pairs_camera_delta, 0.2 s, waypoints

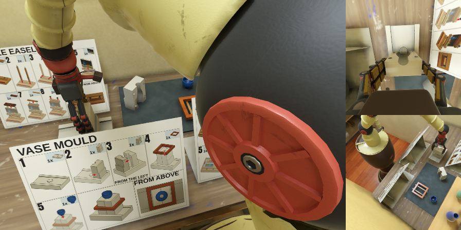R -304 7 709, -3 66 75, -26 -73 63, 100. Base. Camera 674, 4 -66 -75

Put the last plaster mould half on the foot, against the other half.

position x=+0 y=+0 z=+0 grip=+8 | base forward=+0 left=+0 turn_left=+0.0
